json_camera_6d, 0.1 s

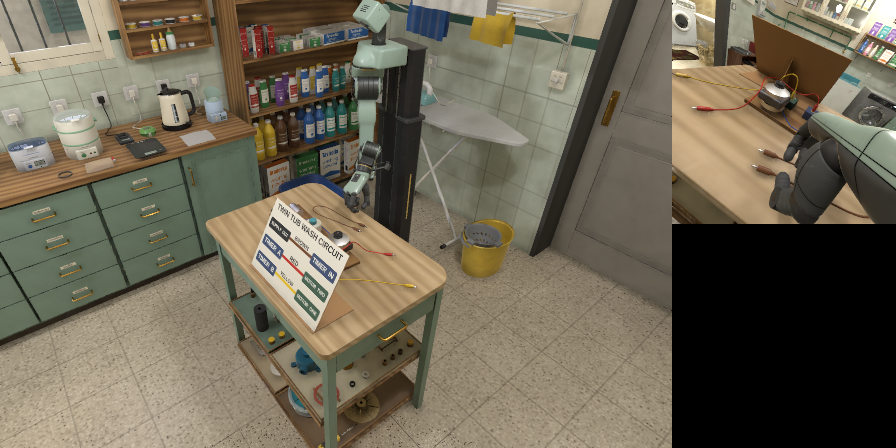R 102 -55 1829, 13 91 39, -72 36 -59, 9, tips 22 36 128, 23 76 130, 8 52 90, -13 49 80. Base. Camera 1077, -1 -81 -58
{"arm": {"position": [0.102, -0.055, 1.829], "rotation": [0.681, 0.208, -0.702, -0.721, 0.359, -0.593], "gripper": 0.009, "thumb": [0.022, 0.036, 0.128], "index": [0.023, 0.076, 0.130], "middle": [0.008, 0.052, 0.090], "ring": [-0.013, 0.049, 0.080]}, "base": [0.000, 0.000, 0.000]}

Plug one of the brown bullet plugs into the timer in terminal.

{"arm": {"position": [0.111, -0.053, 1.836], "rotation": [0.558, 0.174, -0.812, -0.815, 0.300, -0.496], "gripper": 0.010, "thumb": [0.022, 0.036, 0.128], "index": [0.023, 0.076, 0.130], "middle": [0.008, 0.053, 0.090], "ring": [-0.013, 0.049, 0.080]}, "base": [0.000, 0.000, 0.000]}
